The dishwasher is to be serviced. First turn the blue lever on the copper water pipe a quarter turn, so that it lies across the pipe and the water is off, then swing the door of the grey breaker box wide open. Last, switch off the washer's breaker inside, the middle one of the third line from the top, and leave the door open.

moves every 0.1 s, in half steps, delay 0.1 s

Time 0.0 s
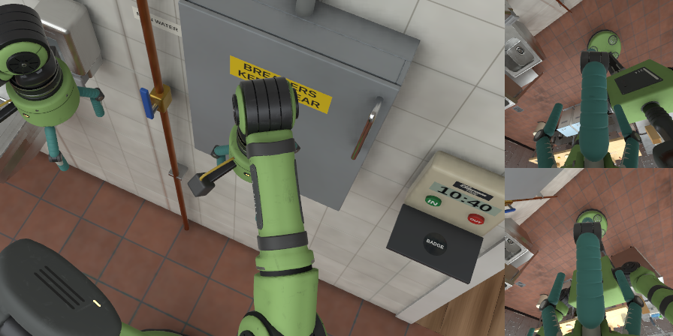C566 R505704335500600500591500459102e512678272 L434698351500600500591500458102e379677326

hold
R509500505503502504500 L498510510506502499500
R522498511509504507500e530512499 L492528526514504498500e470510517
R544496522518506513500e557526500 L485550549526506496500e445524535
R566494533527510520500e581538498 L478570568536508495500e425540554
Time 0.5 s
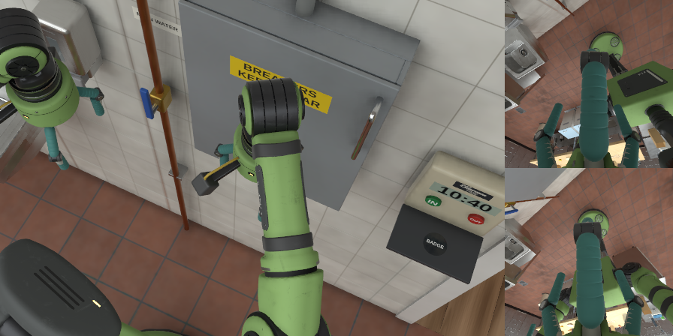C566 R508704336497600504590505457102e516680272 L432702354501600506590502457102e375678328

R585492542534512525500e591550498 L474582583545508493500e417554565
R594490548537514529500e591556500 L473586589550510495500e416566573
R599486550539516531500e581554500 L473588591551510492500e420574571
R601486550539516529500e566548496 L473590589551510492500e423580566
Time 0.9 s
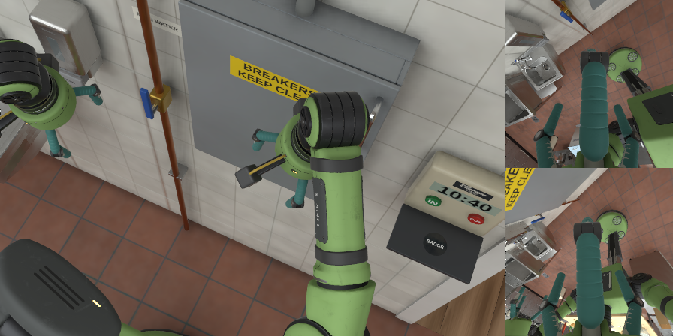C566 R522702343483596524585526454102e530688273 L428715368504595531588511454102e362687339

R598484548541516528500e554544494 L475596591549510491500e427590564
R596486546541516528500e546542497 L478602592549510491500e432594557
R594488546541516530500e544540499 L485610591545508487500
R596490546539514531500 L495616590540508486500
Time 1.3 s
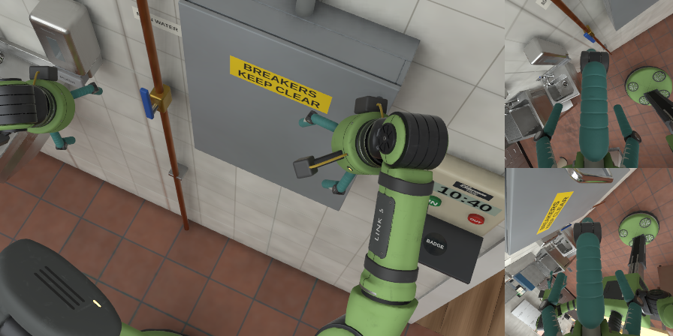C566 R537700351471584545574550456102e538695272 L424731383511583555587519454102e350702348

R594496544537512533500 L507620584532504485500
R589500539536512535500 L516624579526504484500
R582510534532510540500 L525628571522502483500
R573518527529508542500 L531630568517500479500
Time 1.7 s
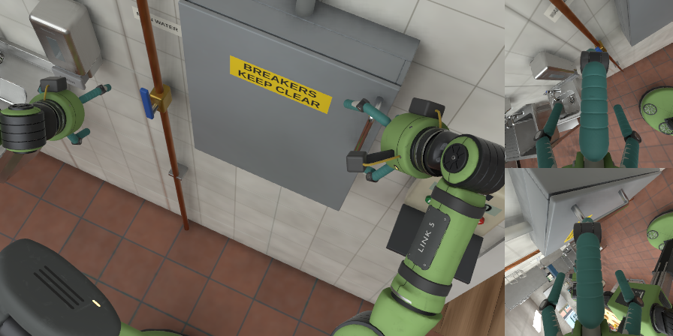C566 R552699358459567563560571463102e544702274 L426751396519571568587519455102e345715354

R562528521523508545500 L534632564513498478500e512558539
R549536515517508546500 L538632563509498478500
R538544508509506549500 L540632561507498479500
R529552502505504550500 L542632560507498479500
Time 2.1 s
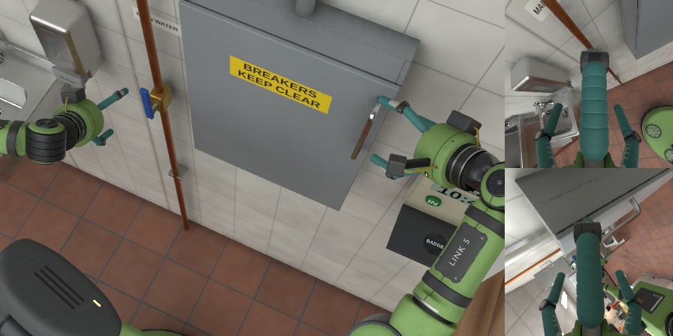C566 R560705361447547570538587470102e551712274 L432772406527564572590511457102e348724361

R522558497502502550500 L540630561507498479500
R513562494500502551500 L538630561507498479500e539584543
R509564491496500551500 L530612554507498483500e531578534
R506564487496500551500 L522586541506498487500
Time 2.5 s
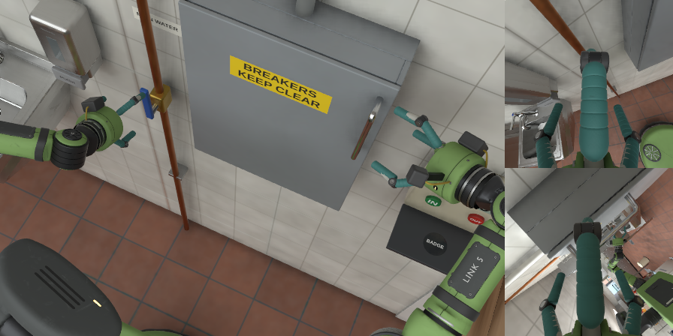C566 R563714360437531571511594469102e556722271 L438792416533557575591502458102e353736368

R504564487494500552500 L512552526505500491500
R504564485496500551500e522556470 L506526513503500495500
R506564485496500551500e518550475
R508562487495500549500
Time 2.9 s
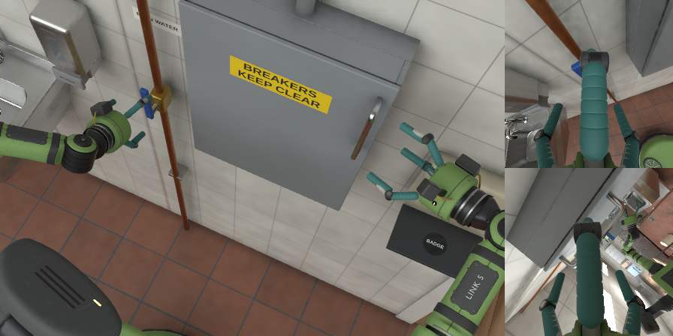C566 R564724358430514570484593466102e560731266 L440798419535554576591500458102e355741369

R509554491496500541500
R505540495499500531500
R504524499499500518500
hold
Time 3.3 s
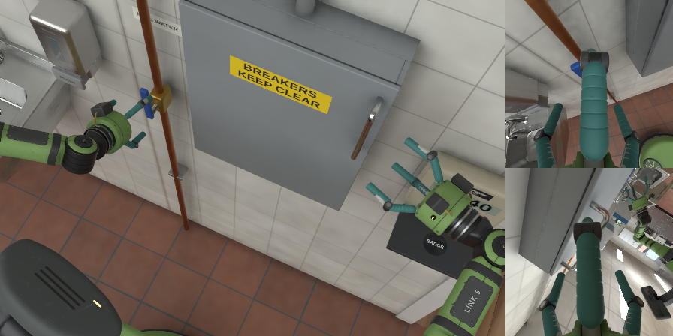C566 R565732357429501570466587465102e561737264 L440799419535554576591500458102e355741369

R500504500
hold
R500500500500500500500
R500500500
L501504506500500500473
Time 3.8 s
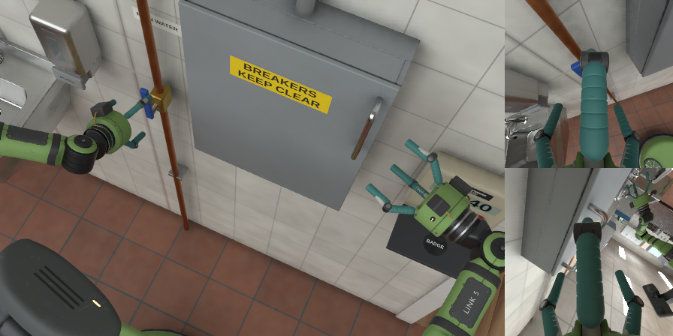C566 R565732357429500570465587464102e561738264 L440799419535554576591500458102e355741369

L507514519
L516528536500500500460
L524540553500500500473
L527546561
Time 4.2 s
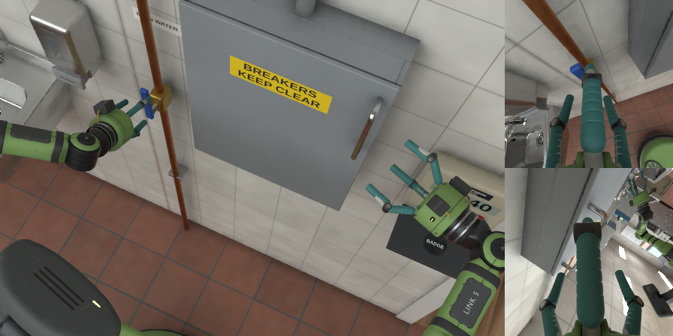C566 R565732357429500570465587464102e561738264 L441802423535554576591500459060e358743371

L527544561
L524538551500500500482
L518526536
L507516521500500498474
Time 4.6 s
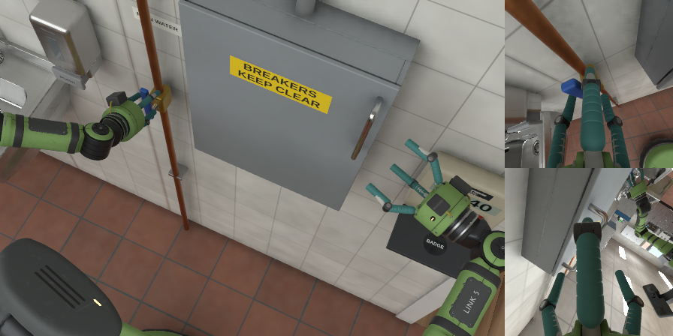C566 R565732357429500570465587464102e561738264 L446809432535554576591500459042e365746374

L498508512494500489500
L489502510490500477500
L482504513485500466500
L478504513482500458500e442530476
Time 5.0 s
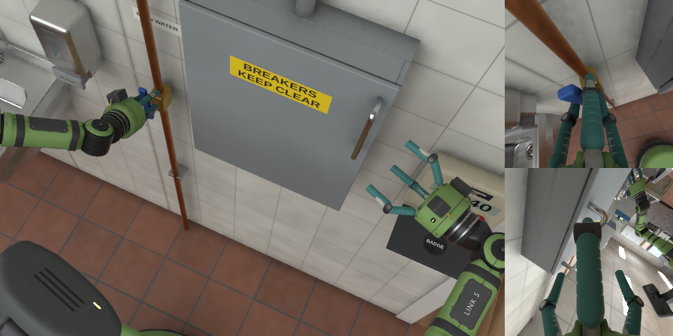C566 R565732356429500570465587464102e561738264 L445809434539554574591490459030e362748373

L476506516479500455491e437544471
L476508516479500453500e443552470
L478510515479500453500e447556468
L478512513479500453500e455554468
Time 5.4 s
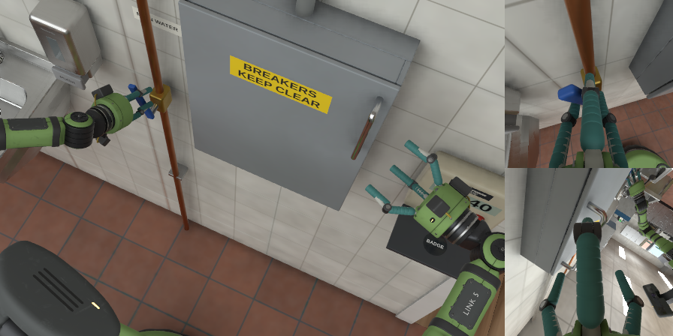C566 R565732356429500570465587464102e561738264 L441810436553551568585464462030e353754368

L480514513479500455500e459552468
L480516513479500455500e467556469
L482518513479500455500
L484520513479500453500
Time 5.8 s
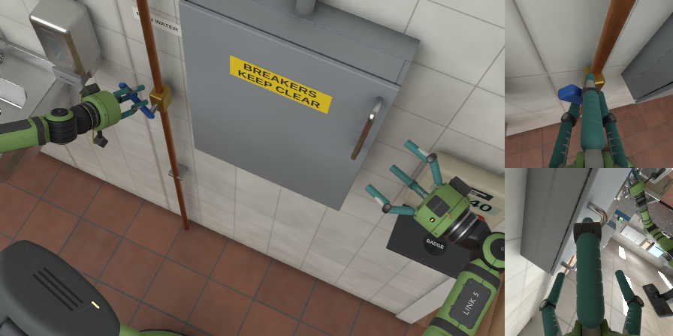C566 R565732357429500570465587464102e561738264 L437811437564544563573440467030e347762363

L483522511479500453500
R503502504500500500460 L485522510479500455500
R503502504500500500460 L487524510479500455500
R502502502500500500460 L489524510479500455500e508546489
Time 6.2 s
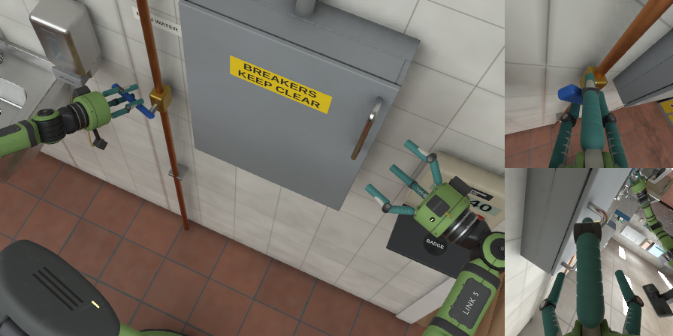C566 R565732357429500570465587464089e561738264 L434814439574533558555420475030e345770359

R502502502500500500469 L491526507479500453500e513536494
R499502506500498500500 L493528507479500453500
R487502518500494500500 L493528507479500455500
R470502529500488500500 L497528505479500455500
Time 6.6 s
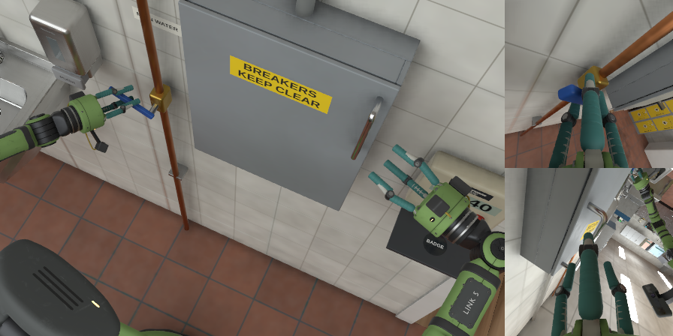C566 R565732357428500570466587464058e561737265 L431818440581519555532407485030e347775359

R458502541500486500500 L499528504479500455500
R450502546500486500500 L501528504479500455500
R450502546 L503526504480500459500
R452502544500494502482 L504522501483500466500
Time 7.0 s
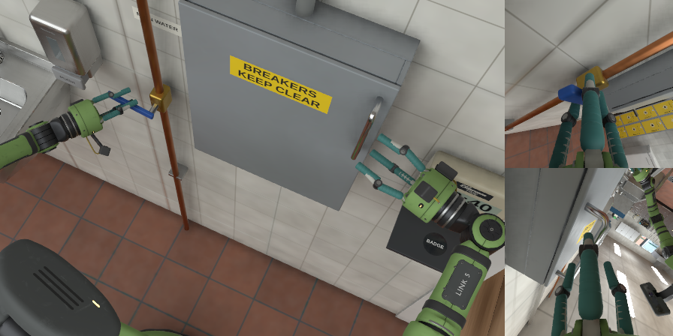C566 R557732364423500564469587462058e560737271 L430822440584505554509400496030e352781359

R460502540
R462500532500500500471 L506508501494500489535
R465500507500502500500e503490477
R464502479e506492446 L502504498
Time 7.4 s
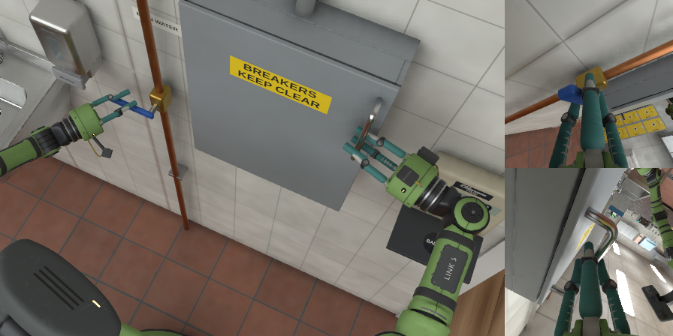C566 R551733369423500563468587461028e560737272 L431824440585500553500400500044e355784359

R456500450500502500500e510500420 L482500487
R441498428e509512401 L457498472
R426496410500502498500e504518382 L433498460
R415496404 L422498449500500500515
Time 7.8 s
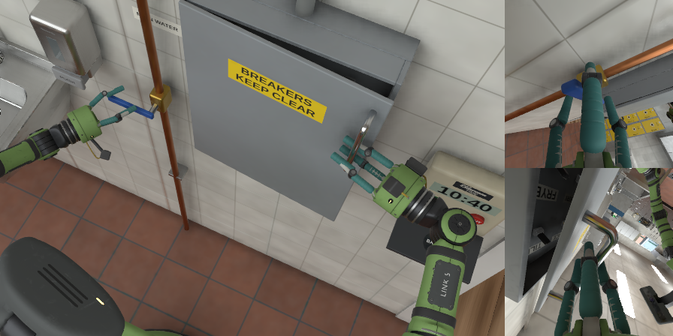C566 R543733360423500564468587462028e561738258 L426824438584500554499400500065e351783357

R409498407500504500500 L416496440
R404502411 L417494432500500500537
R401502420500502500500 L418488423
R400500426500502500500 L420484415
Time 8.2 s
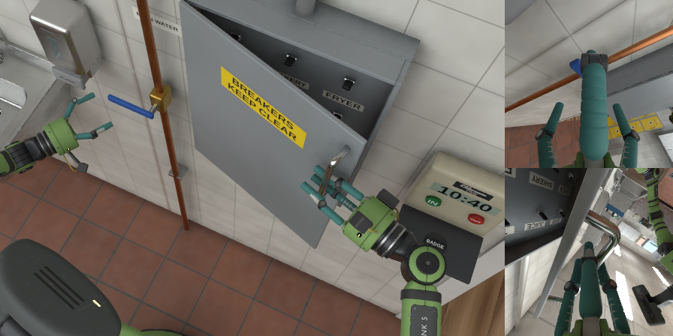C566 R529733345425500566467586462028e559743239 L413823427584500554500400500102e339778350

R412498438 L421482409
R430500454 L428482414
R459500472500500500500 L450488439
L475494469
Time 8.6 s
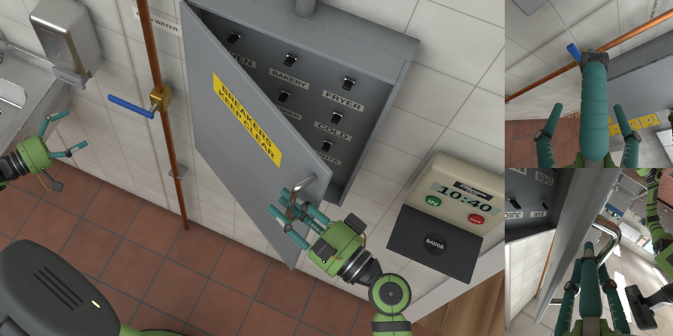C566 R516732336426500567466587463028e557747230 L401820413584500554500400500102e329769342

hold
hold
hold
R501500496500500500506
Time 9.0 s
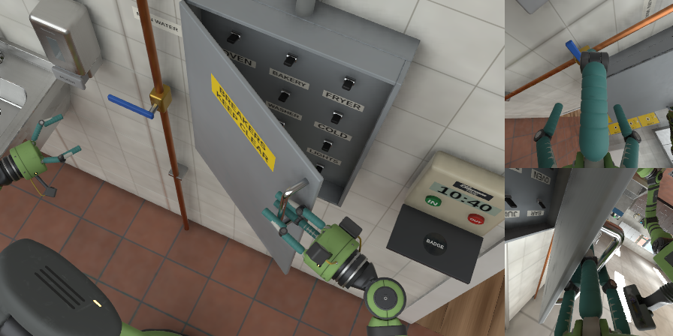C566 R516733336426500567466586463028e556748230 L400820412584500554499400500102e328768342

R514500474
R535502448
R567510433500496500500
R591522436498488502500
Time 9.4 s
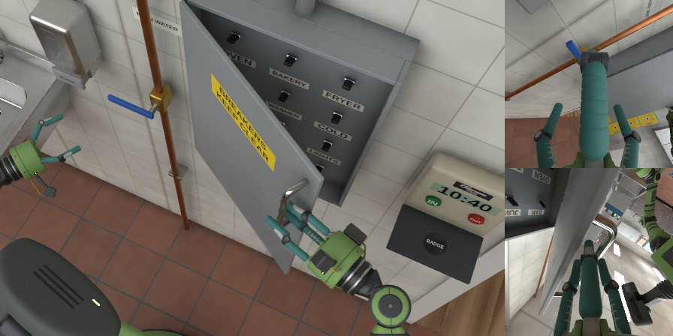C566 R520733330426500567466587463034e554750225 L400820412584500554499400500102e328768342

R607538470495480505500
R607554510487474510500
R586570560482472513500 L500502502
R555580595476474516466e541452639
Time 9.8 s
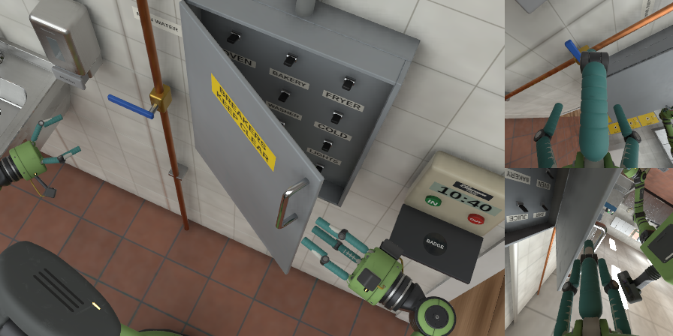C566 R537740328418500558468583455034e557748231 L400820412584499554499400500102e328768342

R513586611472478518500e534460647
R477586615468482519500e521470640
R447584605468484517500
R428580596468486515500
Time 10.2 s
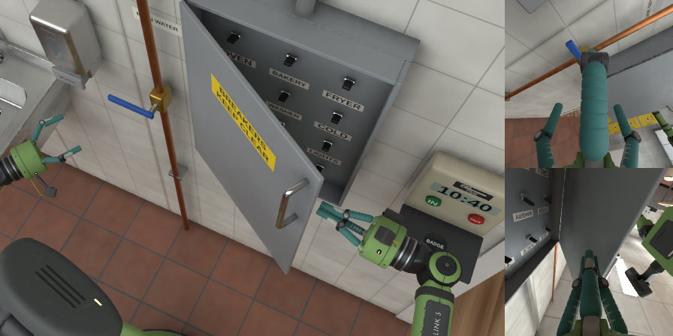C566 R537753346412500548466571438002e562742254 L400820412584500554499400500102e328768342

R423568582470488515500
R427556566474488512500
R431546549475490510500
R430536531479488509500e492500552
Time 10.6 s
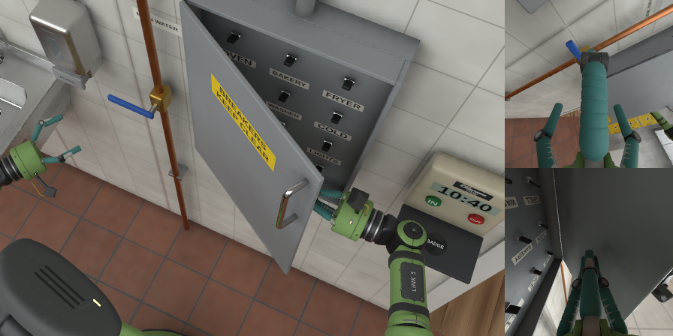C566 R525763358409500541467558425002e561744269 L400820412584500554499400500102e328768342

R421524498483488507500
R410510467489484506500
R392502443492482503500 L500498500
R377500436496482501500
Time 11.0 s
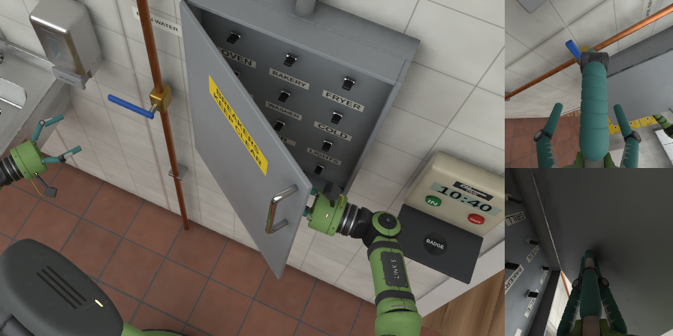C566 R511767355406500534471550419002e561743270 L400820412584500554499400500102e328768342

R363498440498482500500e503494479
R359498449500484500500e501494494
R355500461502486500500e498496516
R352500474e495498533
